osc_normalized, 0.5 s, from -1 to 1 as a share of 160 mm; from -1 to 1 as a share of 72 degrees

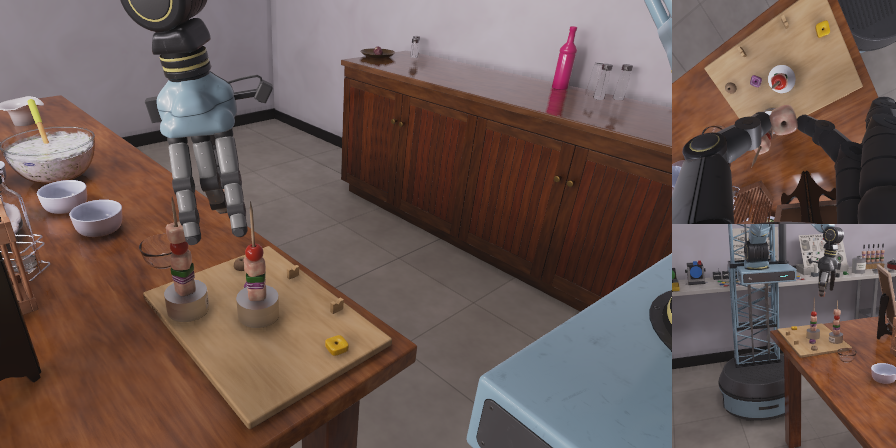R 653 233 269, -1 -17 -99, -87 49 -7, 28, tips 0 -27 176, 30 106 172, 0 25 179, -30 108 170. Camera 0 510 594, 70 -53 -48, -59 -81 2

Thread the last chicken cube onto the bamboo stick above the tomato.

[0.018, -0.131, 0.156, 0.000, 0.000, 0.000, 0.83, 0.000, 0.000, 0.000, 0.000, 0.000, 0.000, 0.000, 0.000, 0.000, 0.000, -0.038, 0.017]
